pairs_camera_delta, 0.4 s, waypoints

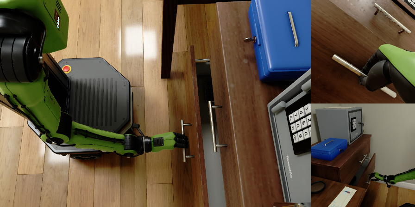R 113 147 1073, 79 16 60, 61 -29 -73, 0, tips 15 46 122, 18 56 125, 1 51 126, -13 56 122. Camera 1503, -1 -33 -95

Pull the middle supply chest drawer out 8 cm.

position x=-9 y=+2 z=+0 rotation rx=+0.2 ry=+0.2 rz=-0.2 thumb thumb_x=+3 thumb_y=+22 thumb_z=-12 index index_x=+1 index_y=-16 index_z=-7 middle middle_x=+3 middle_y=-9 middle_z=-5 ring ring_x=+1 ring_y=-5 ring_z=-2
